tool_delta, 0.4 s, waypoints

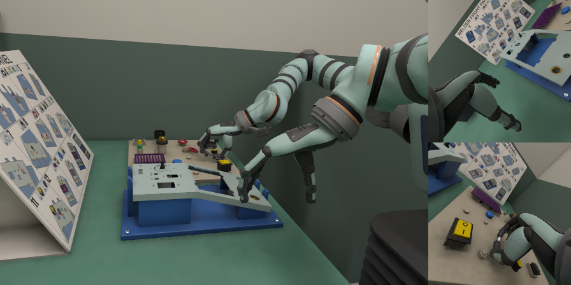R 6 281 778, -28 96 -4, -95 -28 11, 4, tips 14 27 90, 15 49 92, 5 38 53. L 104 197 408, -4 100 0, 100 4 6, 81, tips 13 10 103, 17 -88 105, 3 -88 105. Base. Camera 294, 2 29 96, 100 -7 0

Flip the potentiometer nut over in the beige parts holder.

R510504502503526522496t501504498i501495498m500500500 L500500500500500500500t500501500i500500500m500500500
